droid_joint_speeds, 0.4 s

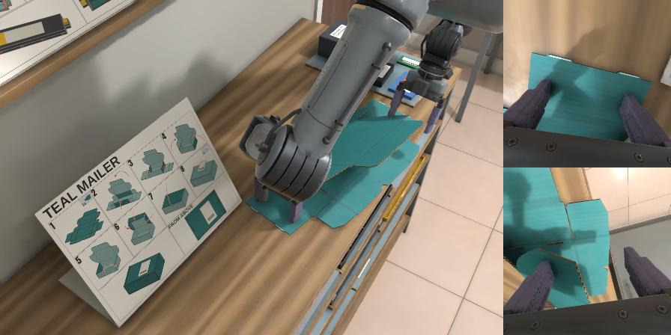R joints -13 58 -70 120 -6 -36 2, 75 -133 950, 5 42 -91, -99 11 0, 94. L joints 10 45 -62 93 -44 -47 6, 248 243 865, 0 0 -100, 99 -11 0, 94. Torso joints 701. Base. Camera -164 974 1872, 39 -58 -72, -84 -55 -1

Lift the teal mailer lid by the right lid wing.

[0.32, 0.20, 0.26, 0.40, -0.74, -0.14, 0.69, 0.00, 0.00, 0.00, 0.00, 0.00, 0.00, 0.00, 0.00, 0.00, 0.000, 0.000, 0.000, 0.000]
